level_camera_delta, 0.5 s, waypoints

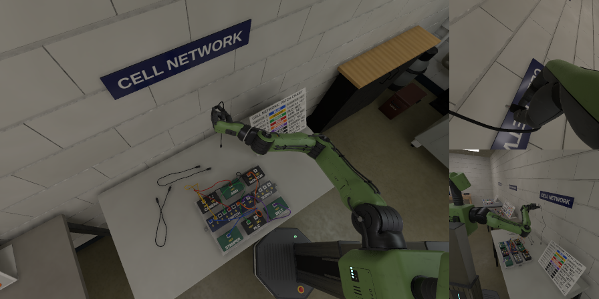R -16 684 490, -34 -2 94, -94 -3 -34, 1, tips 17 34 125, 17 57 126, 7 44 64, -10 42 57. Base. Camera 2116, 2 91 42, 100 -2 0

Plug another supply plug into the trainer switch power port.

R506446502503503509499t500508498i501491497r500501501 B500500500
